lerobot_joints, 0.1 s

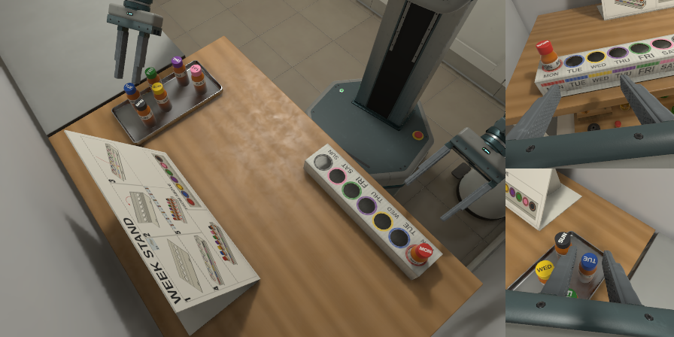R joints 37 57 -24 97 -116 62 1, 739 -444 129, 70 24 -67, 33 -94 0, 41. L joints -17 43 4 141 -153 52 20, 519 319 66, 87 -24 -44, -27 -96 0, 96. Torso joints 664. Base. Camera 981 245 835, -31 -33 -89, -65 76 -5
{"right_j1.pos": 37.3, "right_j2.pos": 56.6, "right_j3.pos": -23.7, "right_j4.pos": 97.1, "right_j5.pos": -116.0, "right_j6.pos": 61.7, "right_j7.pos": 1.0, "right_grip.pos": 32, "left_j1.pos": -16.6, "left_j2.pos": 42.7, "left_j3.pos": 3.7, "left_j4.pos": 140.6, "left_j5.pos": -153.4, "left_j6.pos": 51.6, "left_j7.pos": 20.0, "left_grip.pos": 75, "t1.pos": 664.0, "forward.pos": 0.0, "left.pos": 0.0, "turn_left.pos": 0.0}

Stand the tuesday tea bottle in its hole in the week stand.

{"right_j1.pos": 36.3, "right_j2.pos": 55.2, "right_j3.pos": -24.4, "right_j4.pos": 95.4, "right_j5.pos": -117.2, "right_j6.pos": 59.7, "right_j7.pos": 0.0, "right_grip.pos": 32, "left_j1.pos": -16.6, "left_j2.pos": 42.7, "left_j3.pos": 3.7, "left_j4.pos": 140.6, "left_j5.pos": -153.4, "left_j6.pos": 51.6, "left_j7.pos": 20.0, "left_grip.pos": 75, "t1.pos": 664.0, "forward.pos": 0.0, "left.pos": 0.0, "turn_left.pos": 0.0}
